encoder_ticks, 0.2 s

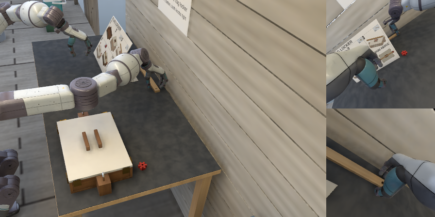R joints 126 6 -92 50 -116 63 -130, 1034 75 21, -1 -1 -100, 100 2 -1, 48, tips 21 24 153, 29 92 154, 6 92 154. L joints 135 73 -80 129 73 -82 57, 642 294 173, 0 0 -100, -100 0 0, 48, tips 22 -24 153, 30 -92 155, 6 -93 154. Torso joints 283. Base. Camera 443 -1332 1050, 33 71 -62, 93 -37 7
3478,2116,1003,2615,724,2767,566,48,21,24,153,29,92,154,6,92,154,3581,2880,1138,3517,2876,1113,2691,48,22,-24,153,30,-92,155,6,-93,154,283,0,0,2048

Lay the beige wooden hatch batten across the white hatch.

3472,2119,999,2620,718,2760,574,48,22,24,153,30,92,154,6,92,154,3581,2880,1138,3517,2877,1113,2691,48,22,-24,153,30,-92,155,6,-93,154,283,0,0,2048
